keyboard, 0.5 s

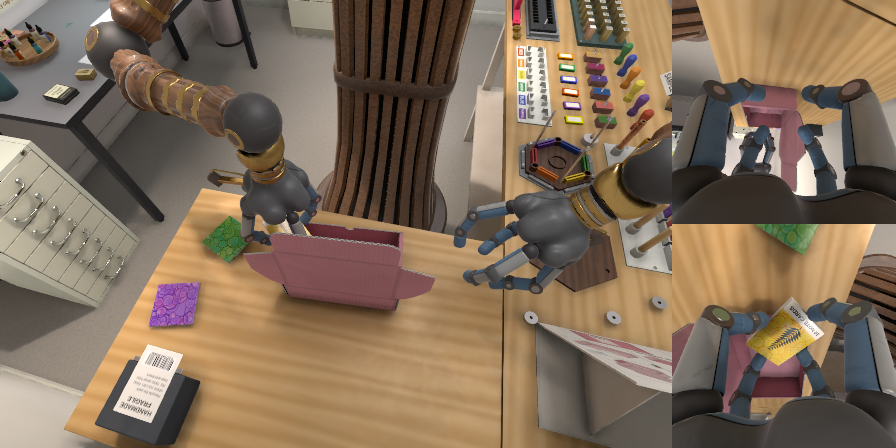R -137 611 372, -1 100 -1, 82 1 57, 65, tips 0 -42 179, 56 0 179, 0 42 179, -56 0 179. L 233 583 273, -57 82 -3, 62 40 -68, 75, tips 0 47 179, 48 0 178, 0 -48 179, -47 0 178. Base. Camera 728, -5 85 53, 100 5 0

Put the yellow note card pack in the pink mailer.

R> d102 f2 s24 k1 q1 x15
